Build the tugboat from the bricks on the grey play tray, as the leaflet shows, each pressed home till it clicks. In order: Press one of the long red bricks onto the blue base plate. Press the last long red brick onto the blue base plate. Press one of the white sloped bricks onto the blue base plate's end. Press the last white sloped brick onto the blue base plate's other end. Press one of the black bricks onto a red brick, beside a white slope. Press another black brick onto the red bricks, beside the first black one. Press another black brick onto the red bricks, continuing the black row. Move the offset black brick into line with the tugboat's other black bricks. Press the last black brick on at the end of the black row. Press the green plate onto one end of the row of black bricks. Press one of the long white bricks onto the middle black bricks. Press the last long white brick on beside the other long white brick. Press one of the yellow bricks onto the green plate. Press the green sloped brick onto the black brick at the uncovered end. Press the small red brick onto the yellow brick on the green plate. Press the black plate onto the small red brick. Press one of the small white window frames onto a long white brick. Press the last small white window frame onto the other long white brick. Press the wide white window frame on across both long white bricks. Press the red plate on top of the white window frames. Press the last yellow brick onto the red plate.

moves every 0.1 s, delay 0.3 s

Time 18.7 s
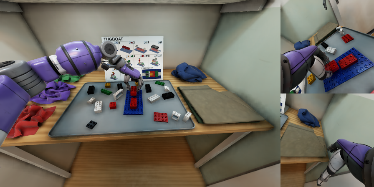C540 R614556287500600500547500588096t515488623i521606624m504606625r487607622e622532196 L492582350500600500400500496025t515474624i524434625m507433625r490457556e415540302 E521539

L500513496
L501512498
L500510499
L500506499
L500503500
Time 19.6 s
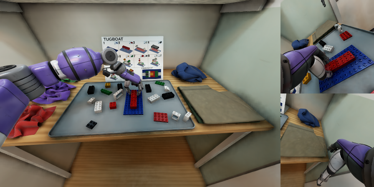C540 R614556287500600500547500588096t515488623i521606624m504606625r487607622e622532196 L492589349500600501400500495025t515474624i524434625m507433625r490457556e414543301 E521539

L500517500500500500500
L500522500
L500521500
L499519500
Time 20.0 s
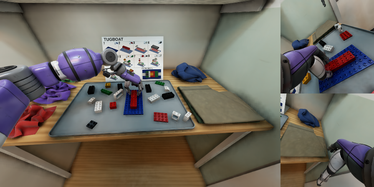C540 R614556287500600500547500588096t515488623i521606624m504606625r487607622e622532197 L493589349501600501400501495025t515474624i524434625m507434625r490457556e414543302 E521539

hold
hold
L498508500t502478493i499510497m499509497
L498500500t500499500i500500501m500500501
L499499500t500501500i500499500m500499500
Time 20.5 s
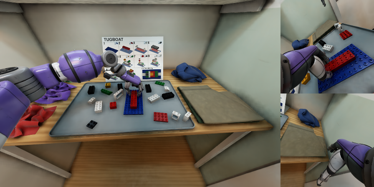C540 R614557287500600500547500588096t515488623i521606624m504606625r487607622e622532197 L493591350502600502400502495025t515475624i524435624m507435623r490457556e414544302 E521539

L499498500t500501500i500499500m500499500
L499491500t500501499i500499499m500499499
L502481501500498500500t500502500i500498500m500498500e499489500
L512477504500490500500t500506500i500493500m500493501r500501504
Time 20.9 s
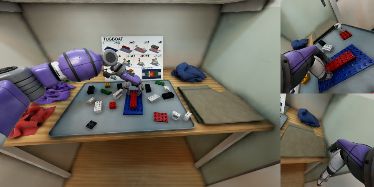C540 R614556287500600500547500588096t515488623i521606624m504606625r487607622e622532196 L492590349501600501400501495029t515477624i524433625m507433624r490457556e413544301 E521539

L524479508500481500500t500504500i500494500m499494501r500501505
L532486511500474500500t500501500i500496500r500501505
L535492512500471500500r500501505
L537497512500470500500r500501505
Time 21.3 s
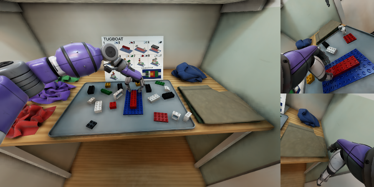C540 R614556287500600500547500588096t515488623i521606624m504606625r487607622e622532196 L495583350500600501401500486038t515481624i524429625m507428624r490458558e414540302 E521539

L537499512501470500500r500501504
L536501512501470500500e534491512
L537502512501469499500e540491512
L536502513500470500500
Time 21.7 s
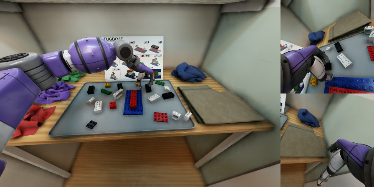C540 R614556287500600500547500588096t515488623i521606624m504606625r487607622e622532196 L510580355500600500415500447040t515481624i524426625m506426625r490459565e423536306 E521539

L536504512500470500500
L537505512501470500500
L534506512501471500500
L530507510501475500500
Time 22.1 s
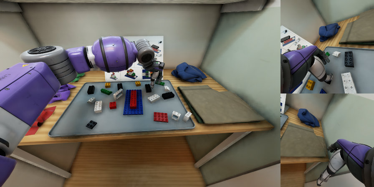C540 R614556287500600500547500588096t515488623i521606624m504606625r487607622e622532196 L525580360500600499445499416040t515481624i524426625m506426625r490459566e439533311 E521539

L525508508500479500500
L518509506500484500500e537501495
L512508504501489500500
L506505502
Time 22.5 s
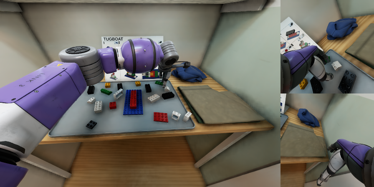C540 R614556287500600500547500588096t515488623i521606624m504606625r487607622e622532196 L538582365500600500481500402040t515481624i524426625m506426625r490459566e461533312 E521539

L502503501
L500500500500500500500
hold
L500500500
